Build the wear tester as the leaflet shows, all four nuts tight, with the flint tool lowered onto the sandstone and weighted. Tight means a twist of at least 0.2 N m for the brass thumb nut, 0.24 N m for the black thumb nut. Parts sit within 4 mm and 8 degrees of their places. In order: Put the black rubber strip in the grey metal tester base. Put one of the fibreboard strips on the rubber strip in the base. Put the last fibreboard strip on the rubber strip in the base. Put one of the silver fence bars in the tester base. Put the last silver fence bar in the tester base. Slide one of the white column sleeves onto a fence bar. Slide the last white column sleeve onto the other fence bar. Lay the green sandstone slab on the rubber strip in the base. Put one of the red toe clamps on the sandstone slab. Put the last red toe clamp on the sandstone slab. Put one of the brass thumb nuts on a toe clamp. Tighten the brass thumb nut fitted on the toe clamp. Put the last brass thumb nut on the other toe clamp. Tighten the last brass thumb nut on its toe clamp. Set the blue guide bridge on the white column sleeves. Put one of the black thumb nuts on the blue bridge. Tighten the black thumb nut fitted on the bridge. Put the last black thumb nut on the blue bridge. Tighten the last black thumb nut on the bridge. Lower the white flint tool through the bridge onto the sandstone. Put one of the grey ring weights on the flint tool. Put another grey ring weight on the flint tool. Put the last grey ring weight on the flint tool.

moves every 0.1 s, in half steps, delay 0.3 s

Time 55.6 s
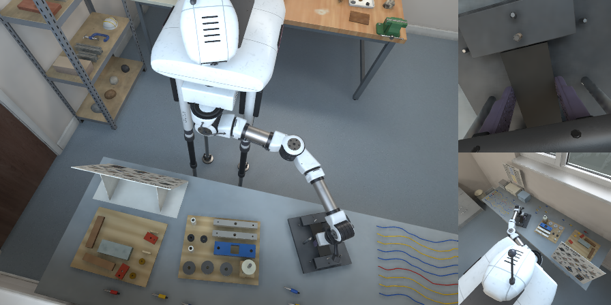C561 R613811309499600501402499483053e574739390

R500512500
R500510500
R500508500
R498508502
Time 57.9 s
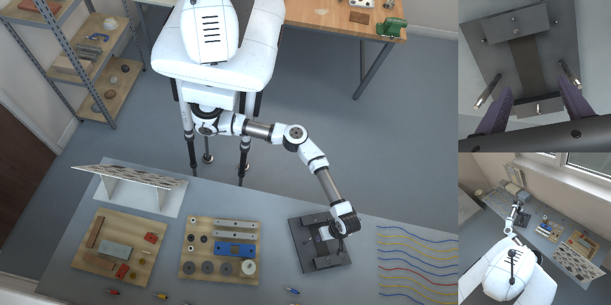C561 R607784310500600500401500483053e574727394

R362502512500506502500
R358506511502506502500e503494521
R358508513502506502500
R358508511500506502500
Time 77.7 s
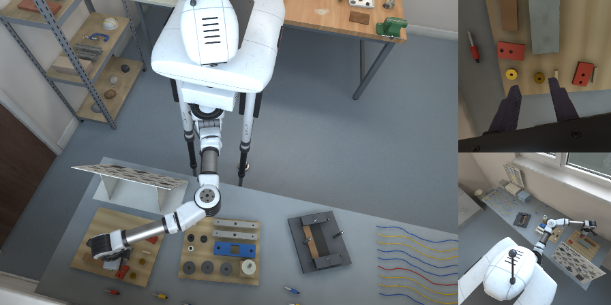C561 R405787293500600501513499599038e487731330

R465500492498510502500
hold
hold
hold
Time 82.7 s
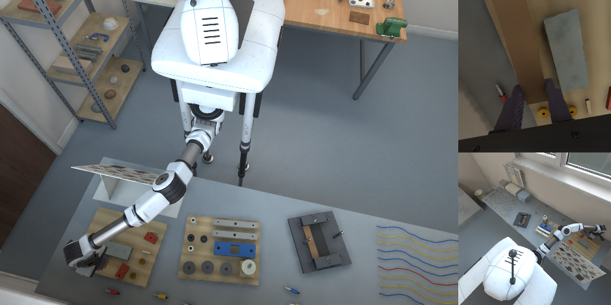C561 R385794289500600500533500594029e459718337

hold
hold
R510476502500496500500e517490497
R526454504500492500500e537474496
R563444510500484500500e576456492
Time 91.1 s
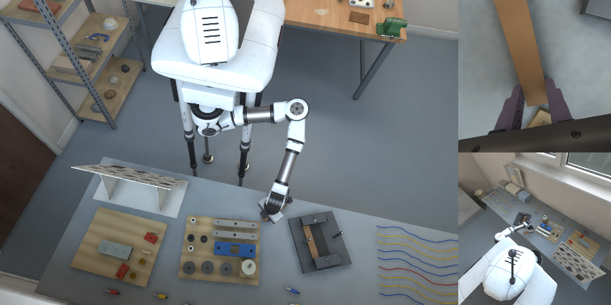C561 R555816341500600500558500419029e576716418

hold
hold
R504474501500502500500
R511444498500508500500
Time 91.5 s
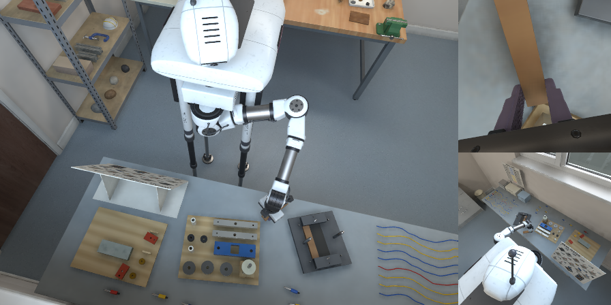C561 R555812341500600500558500419029e576713419

R530416493500526500500e497492532
R553408488500546500500e502512537
R575424486502564502500
R588448482502576500500
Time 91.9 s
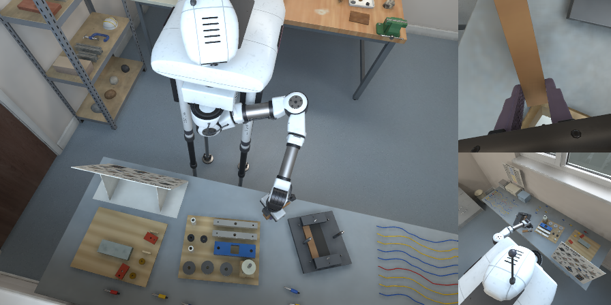C561 R557805340500600500554500416029e575710421

R591470478500582500500
R591480478498582500500
R592484481498582500500
R592484481498582498500
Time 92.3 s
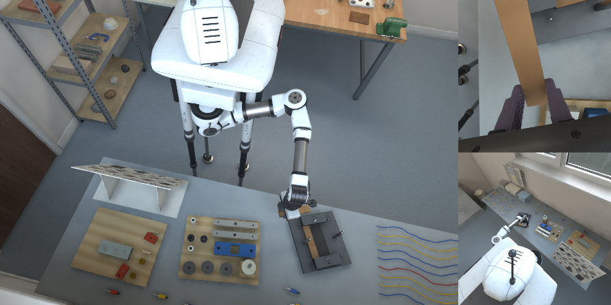C561 R572791337499600500510500401029e575712426

R592482481498582498500
R592484481500582500500
R592488481500584500500
R590498480498582498500
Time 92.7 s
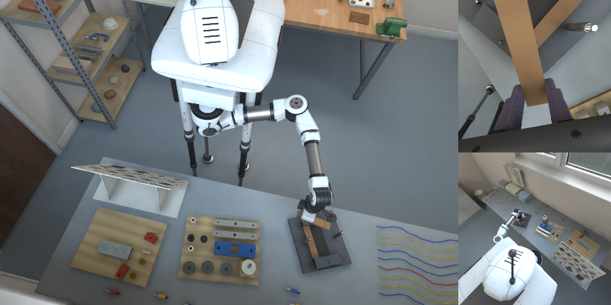C561 R591787333499600499453499412029e577717423

R586520482498576498500
R578546484498568498500
R555570489498550498500
R534582493500530498500
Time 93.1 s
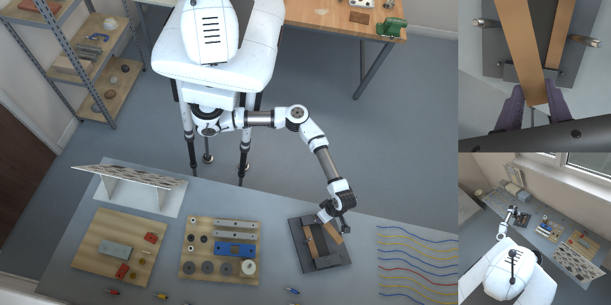C561 R610786329498600499412498452029e577722415

R513570496500514498500
R504546499
R500522500
hold
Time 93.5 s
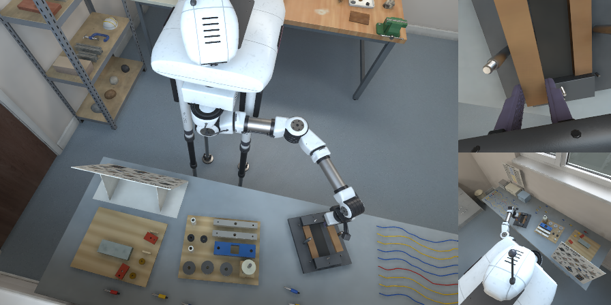C561 R621800327498600500402498481029e578732407

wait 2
R500502498498500500500
R498506498494500499500
R499510496492502499500
R500512498492502499500
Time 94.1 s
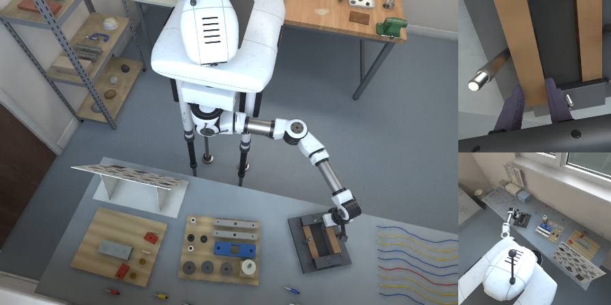C561 R621804327499600499402499482029e578735406

R500512500494500499500
R500510502
R499506504498500500500
R499502504500500502500
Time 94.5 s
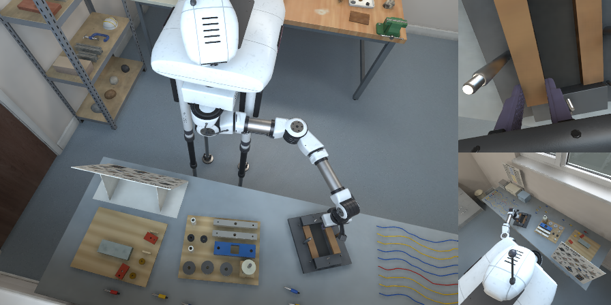C561 R621806326500600495401499483029e578736408

R499502504504500503500
R500502500508500501500
R500502500508500499500
R500504498506500501500
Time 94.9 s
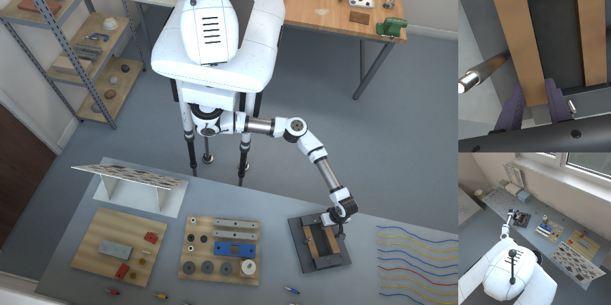C561 R620808327500600493402499483029e578737410

R502508500
R500512500
R500514500
R500512500
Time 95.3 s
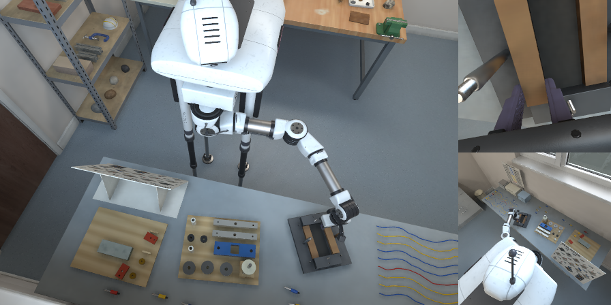C561 R620808327499600498402499482029e578737407

R500510500
R500510498
R500510498
R498508500
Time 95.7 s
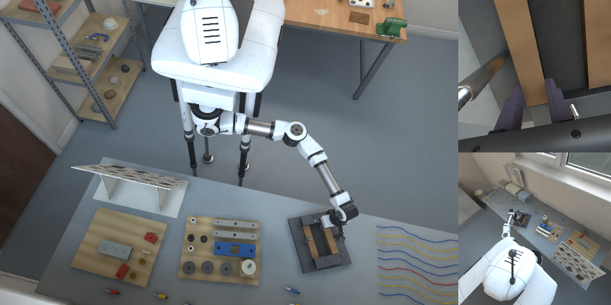C561 R621811327499600499402498482029e578738406

R498506500
R498504500
R498504500
hold
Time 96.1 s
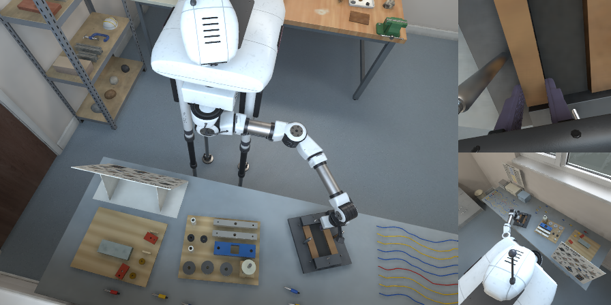C561 R620813326499600499402498482029e578739406

hold
R500502500500500500514
R500502500500500500509
hold
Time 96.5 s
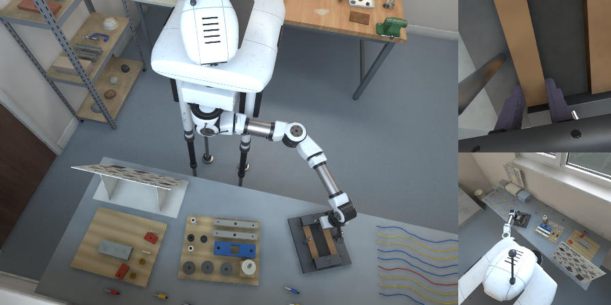C561 R620813326499600499402499482029e578739406

hold
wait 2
R500498500
R498476500
R494450499500498500500
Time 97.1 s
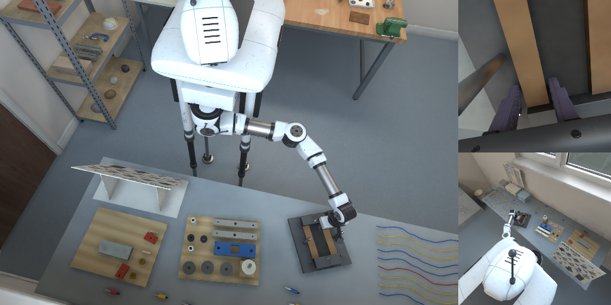C561 R620814326499600499402499482038e578740406

R472424499500490498500
R443412503501480496496
R408426505499468494500
R384454505499458494500
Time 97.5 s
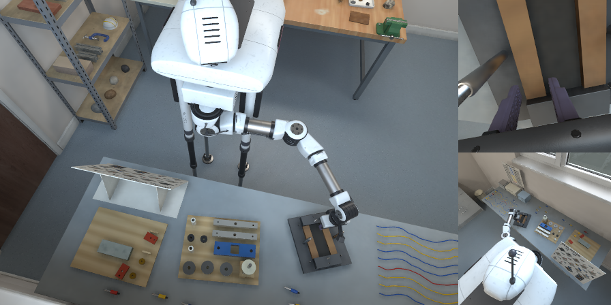C561 R619807326499600498402499481038e578737407

R368484505499452496500e498468538
R364500504497452495500e498478526
R363510506497452493500
R363510506497452493500
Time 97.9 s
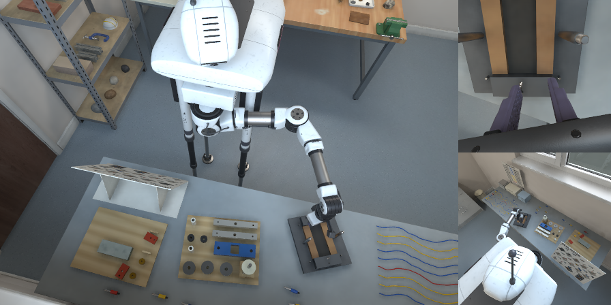C561 R599794327504600498409503458034e578725416

R363512506497452495500
R363512506495452495500
R363512506493452495500
R363510506493452493500
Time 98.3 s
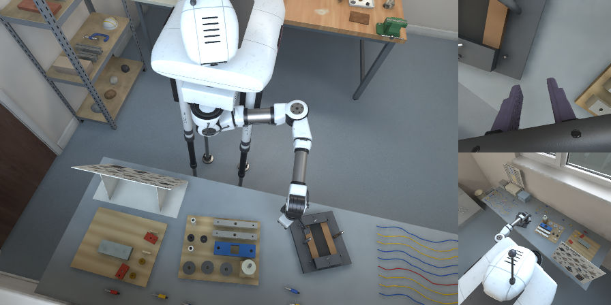C561 R571795329510600498429506430034e577720418

R366510504493452493500e489494429
R368512505493452495500
R378510504493456495500
R396508505495462495500
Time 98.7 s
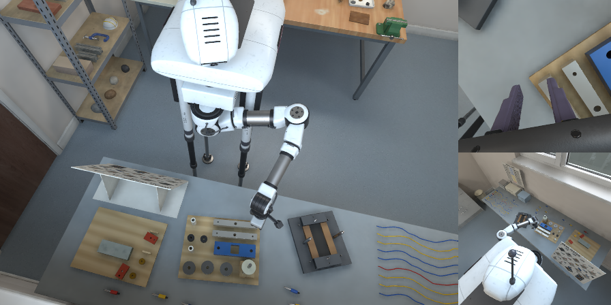C561 R543798330515599498457505410034e576716410

R422506504494472497500
R449504502496482499500
R474502500498490500500
R490500500
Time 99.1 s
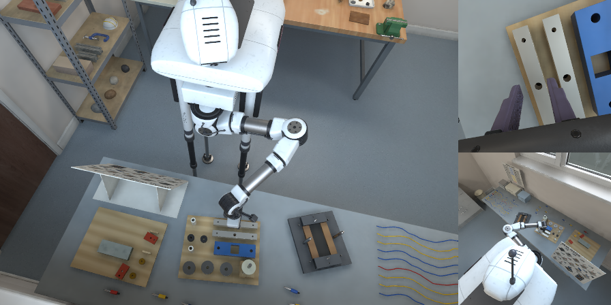C561 R519800331520598498485501401034e572715393

hold
hold
R504530501500502500504
R506558501
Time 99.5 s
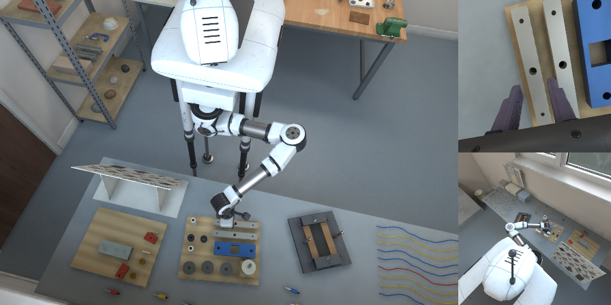C561 R514800332520598498491500400034e570716387

R504564503
R502550502500500502500
R500528502
hold
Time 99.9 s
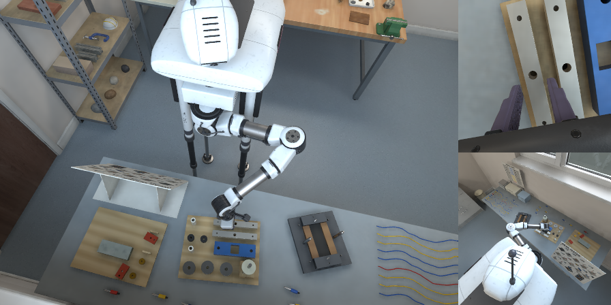C561 R515808332520598498491500400038e570719386

hold
R500500500500500500462
hold
hold
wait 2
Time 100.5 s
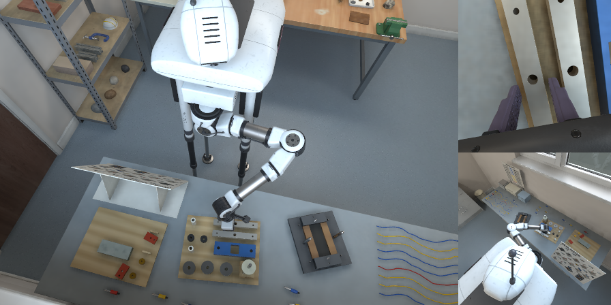C561 R515813332520598498491500400038e571723385

hold
R500498500
R500486500
R500474498
R500470498
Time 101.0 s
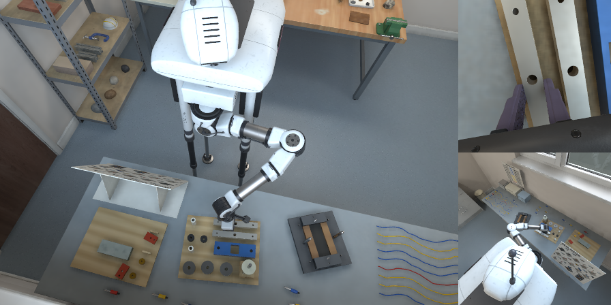C561 R515813332520598498491500400026e571723385

R500474500
R500484502
hold
hold
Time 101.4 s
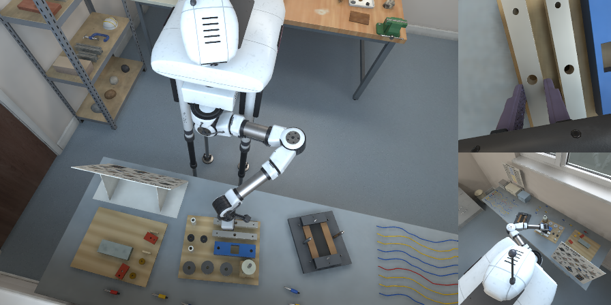C561 R515808332519598498491500400026e570721386

hold
R517478495500508500500
R540458490500520500500
R576442482502534502500
R603440476501548504500
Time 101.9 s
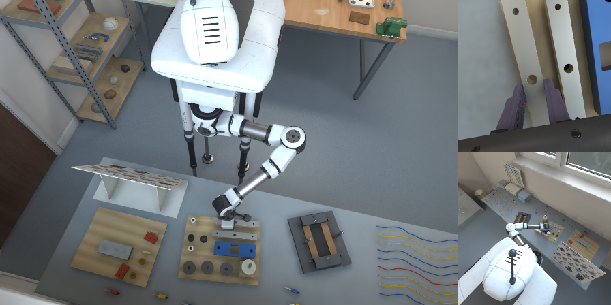C561 R515807332519598498491500400026e570720387

R622442471501556504500e519488594
R628446470502560502500e515500581
R628448470500560500500
R628448470498562500500
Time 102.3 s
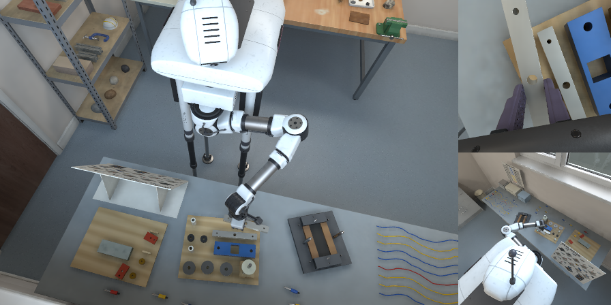C561 R529797328517598495468500405026e573714400

R628448470498562500500
R629448468498562500500
R629452468496560497500
R624460472495558495500
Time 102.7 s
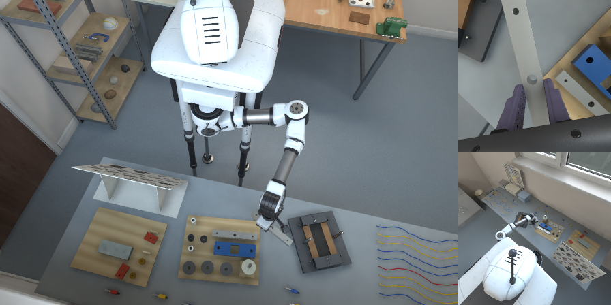C561 R555786322511599488431499427026e576715415

R607474475495552495500
R584494479496542497500
R549514488496526497500
R519526495
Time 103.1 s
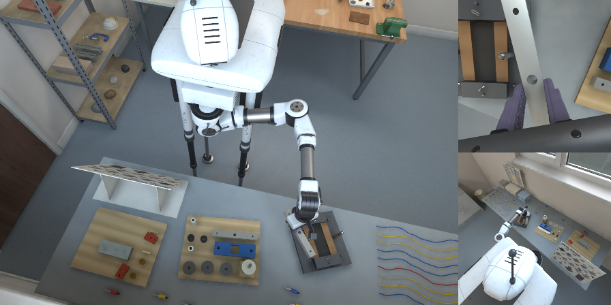C561 R582777316506598482407499463026e577718417

R502520498
hold
hold
hold
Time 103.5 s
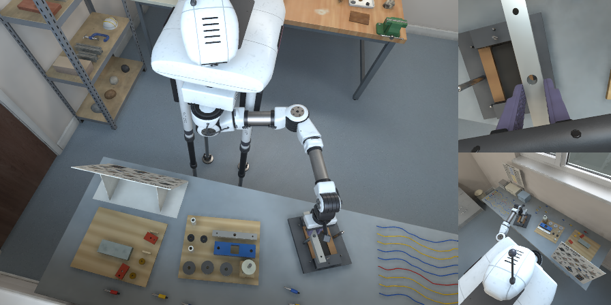C561 R594779313503598479402499482026e578723415

hold
R498500502500502500500
R496504501
R498508502
R500508500
R500508500
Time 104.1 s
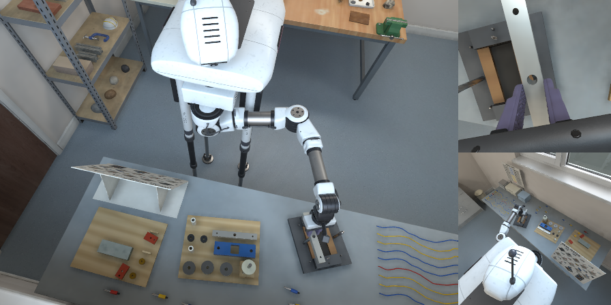C561 R594780313503598479402500483026e578723415

R500510500
R498510500
R500510500
R500508500500500500500
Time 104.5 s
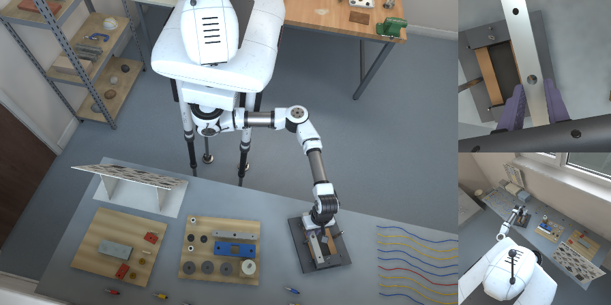C561 R594782313503598479401499483026e578724415

R500510502
R500510500
R500510500
R500508500
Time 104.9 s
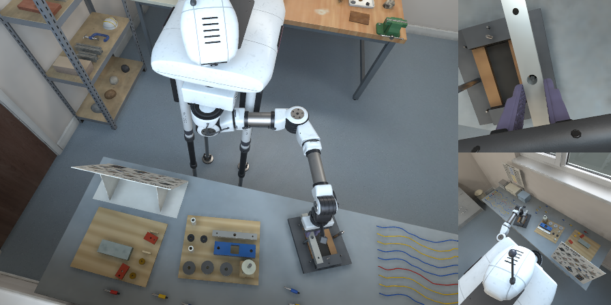C561 R594785313503598480401499483026e578726415

R498510500
hold
hold
hold
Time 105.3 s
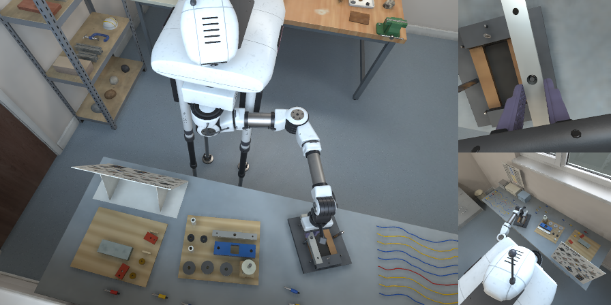C561 R594787313503598480401500483026e578727415

R498514500500500502500
R498532500
R498546500
R498546500
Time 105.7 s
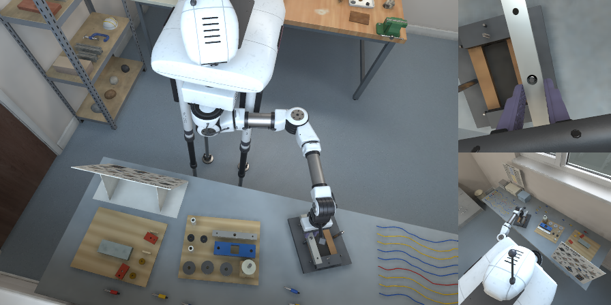C561 R594788313503598480401500483026e578727415

R498546500
R498546500
R498542500
R498536500500500502500
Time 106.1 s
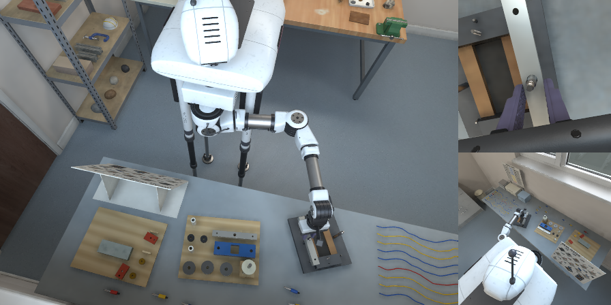C561 R594797313503598480402499483026e579731414

R498526500
R498516500
R498510500
R498508500
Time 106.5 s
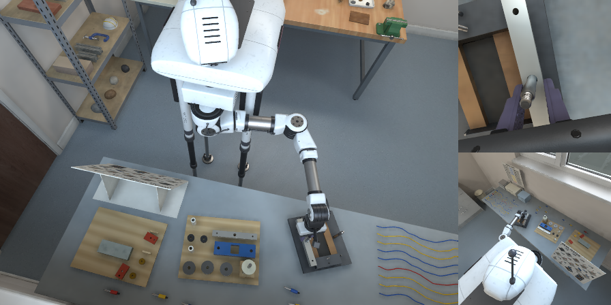C561 R594806313503598480402499482026e579735414

R498510500
R498508500
R498508500
R498508500
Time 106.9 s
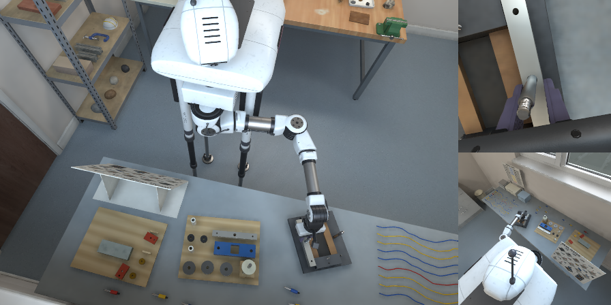C561 R594808313502598480402499483026e579737414

hold
hold
hold
R498502500500500502515
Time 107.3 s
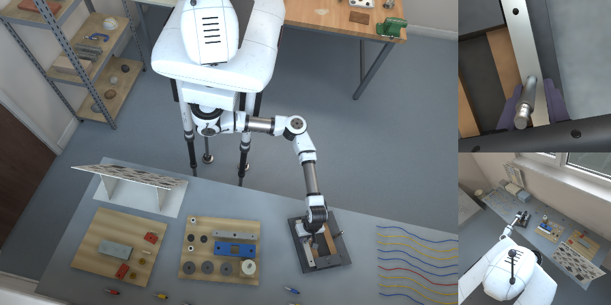C561 R594810313503598480402499482026e579738413

R498502500500500502508
hold
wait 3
R502484502
R502456500
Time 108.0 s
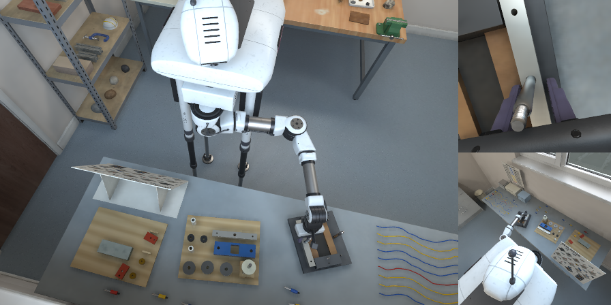C561 R593811313502598480402498483034e579738413

R500422500
R494392499500498500500
R488386500502494500500e496444501
R482402501502492500500e495456503
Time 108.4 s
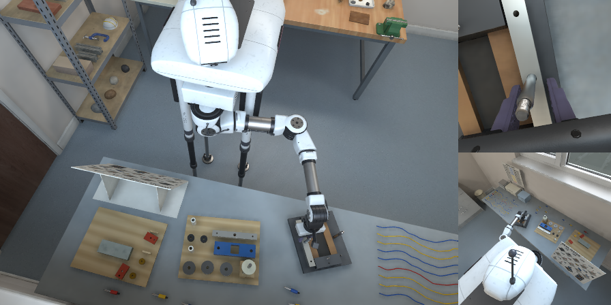C561 R594807313502598479402498482034e579737414

R467438503502486500500e495466503
R449478504504476501500
R422508506504464503500
R395526509504450503500
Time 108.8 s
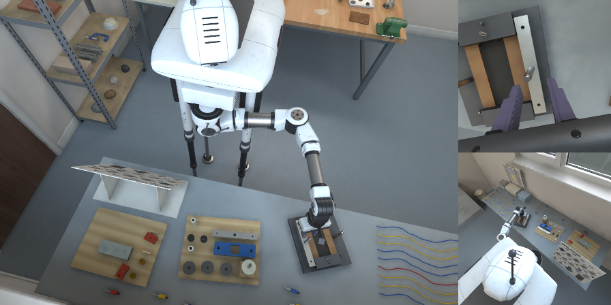C561 R591785313503598480402498479034e578726415

R374532512504442501500
R367534511504438501500
R365534510502436500500
R364534512502434500500
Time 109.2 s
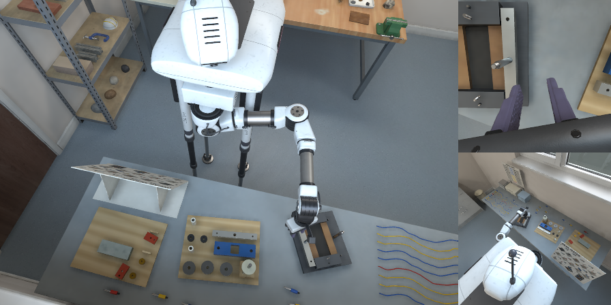C561 R576785314506598484410498456034e577721415

R364532512500436498500
R365532510500436498500
R375532510501440496500
R389528508499446496500e472510412
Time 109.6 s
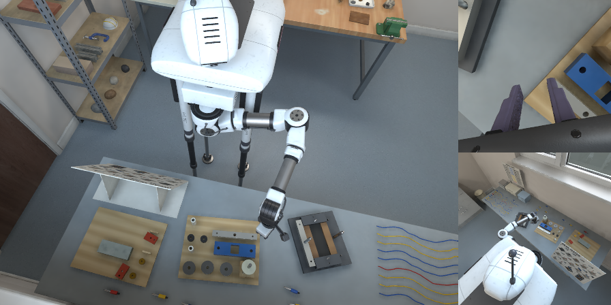C561 R548792317512599490439500421034e575716405

R414520508499458496500
R440514506498470498500
R465508502498484500500
hold
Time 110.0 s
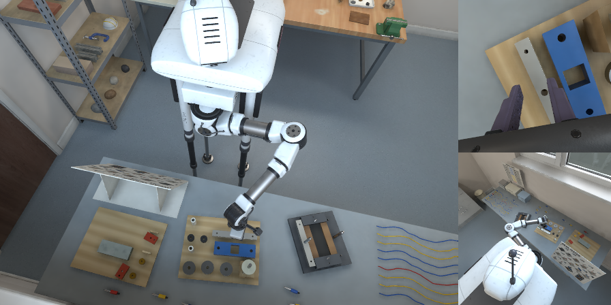C561 R522798319518598496476501403034e570716387

R496500499500498500500
R500500500
hold
hold
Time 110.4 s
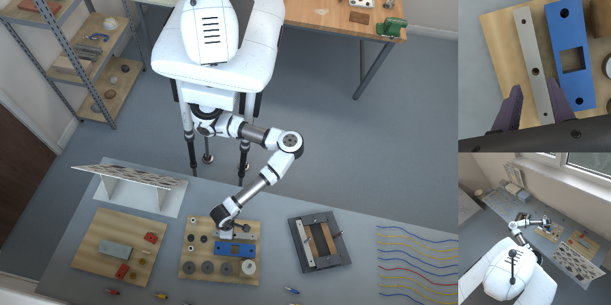C561 R514800320520598498490500400034e567717380

R502518500
R502536500
R502550500
R502550498
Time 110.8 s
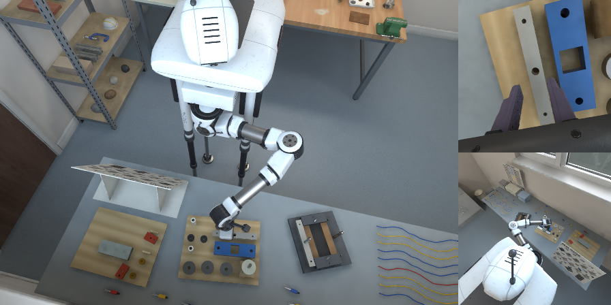C561 R513800320520598498491500400034e567717380

R500542500
R500528500
R500514500
hold
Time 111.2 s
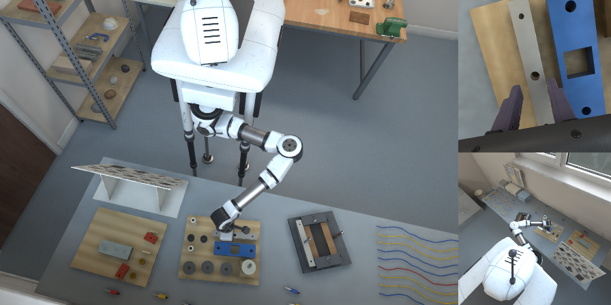C561 R514809320520598498491500400034e567722378

hold
R500500500500500500466
hold
hold
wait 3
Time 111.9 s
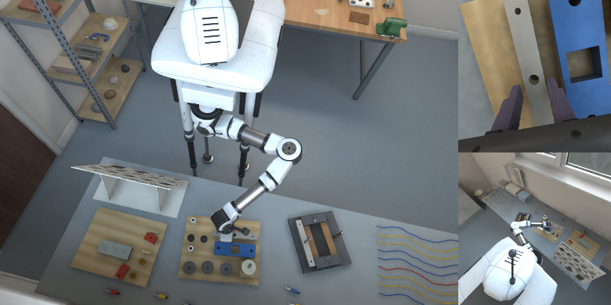C561 R514813320520598498491500400034e567724377

R500498500
R500482500
R500464500
R500448500
